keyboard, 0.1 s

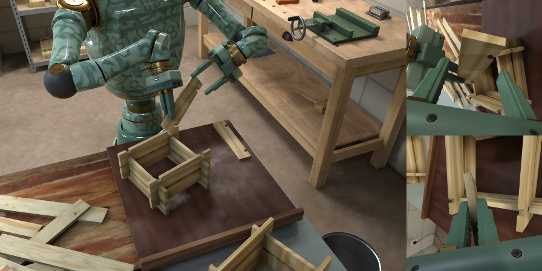R -99 638 924, 18 80 -58, -71 51 49, 9. L -5 594 1033, -79 56 -24, 58 81 -2, 61. Base. Camera 856, 0 61 79, 100 0 0

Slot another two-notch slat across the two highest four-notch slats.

R> d1 r1 s1 k1 q3 j1 x9 L> d7 f1 w4 q1 l1
